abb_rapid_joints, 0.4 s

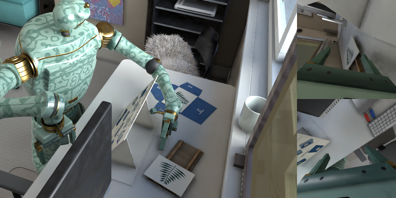R joints 129 53 -90 83 -132 138 159, 578 -355 244, 0 0 -100, 0 -100 0, 110. L joints 78 31 -67 69 -54 37 4, 724 59 78, 42 -88 -22, -9 20 -98, 95. Torso joints 151. Base. Camera 1194 -683 1065, -46 60 -65, 74 67 9
T_ROB_R: MoveAbsJ [129.1,53.2,-90.0,83.1,-131.6,137.6,159.4], vmax, fine, tool0;
T_ROB_R: g_MoveTo 110.0;
T_ROB_L: MoveAbsJ [78.0,30.9,-66.7,69.1,-54.0,36.6,4.3], vmax, fine, tool0;
T_ROB_L: g_MoveTo 95.5;
Set_torso [151.0];
Set_base [0.0,0.0,0.0];

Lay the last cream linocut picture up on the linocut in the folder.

T_ROB_L: MoveAbsJ [78.2,23.1,-66.2,59.7,-54.1,37.7,0.2], vmax, fine, tool0;
Set_base [0.0,0.2,0.0];
